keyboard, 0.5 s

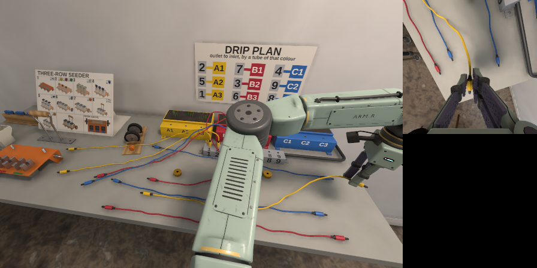R 448 417 322, -5 100 3, 50 0 87, 11. Base. Head 9 38. Camera 551, 0 62 79, 100 0 0

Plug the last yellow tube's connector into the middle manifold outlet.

> a74 r30 w101 i18 e39 j14 x11
